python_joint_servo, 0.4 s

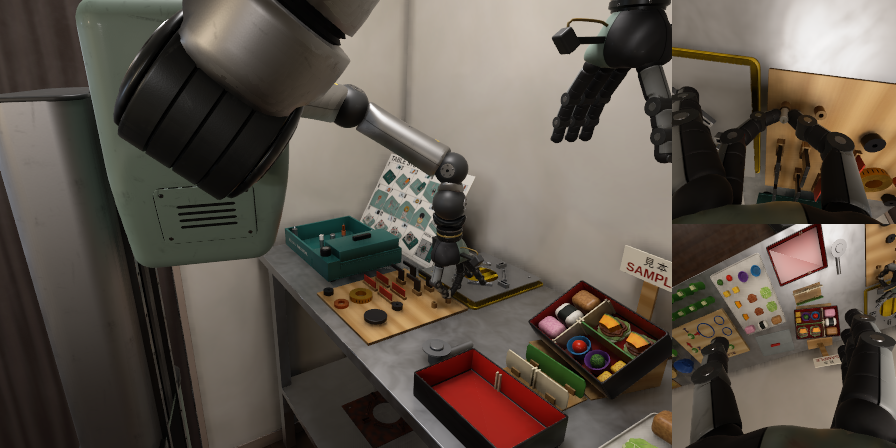R joints 140 13 -126 88 -71 49 67, 550 -103 1334, 0 0 -100, 0 100 0, 126, tips 0 -75 145, 23 74 147, 0 74 147, -23 74 147. L joints 78 45 -108 83 -60 -9 146, 553 317 891, 7 2 -100, -95 -31 -8, 4, tips 0 12 144, 23 -93 137, 0 -10 146, -23 -94 137. Torso joints 888. Base. Camera 99 -581 1432, 18 92 -34, 98 -20 -3
right.servo_j([2.446, 0.229, -2.205, 1.535, -1.243, 0.855, 1.169])
right.gripper.move(0.126)
right.move_thumb(0.000, -0.075, 0.145)
right.move_index(0.023, 0.074, 0.147)
right.move_middle(0.000, 0.074, 0.147)
right.move_ring(-0.023, 0.074, 0.147)
left.servo_j([1.357, 0.781, -1.893, 1.455, -1.039, -0.163, 2.556])
left.gripper.move(0.004)
left.move_thumb(0.000, 0.012, 0.144)
left.move_index(0.023, -0.093, 0.137)
left.move_middle(0.000, -0.010, 0.146)
left.move_ring(-0.023, -0.094, 0.137)
torso.move(0.888)
base.move(0.000, 0.000, 0.000)

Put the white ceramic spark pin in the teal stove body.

right.servo_j([2.447, 0.230, -2.204, 1.537, -1.243, 0.854, 1.170])
left.servo_j([1.377, 0.798, -1.882, 1.483, -1.066, -0.162, 2.566])
left.gripper.move(0.000)
left.move_thumb(0.000, 0.001, 0.139)
left.move_index(0.023, -0.081, 0.144)
left.move_middle(0.000, 0.008, 0.137)
left.move_ring(-0.023, -0.088, 0.140)
